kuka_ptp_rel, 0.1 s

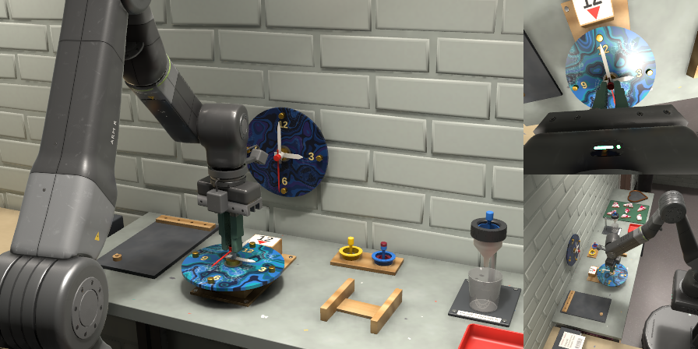R joints -10 40 90 0 50 -162, 547 20 87, 0 0 -100, -13 -99 0, 12. Torso joints 481. Base. Camera -513 -598 649, 84 44 -33, 45 -89 -4

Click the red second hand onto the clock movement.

PTP_REL {A1 -0.01, A2 -0.03, A3 0.05, A4 0.00, A5 -0.03, A6 0.01}
GRIP(0.0)
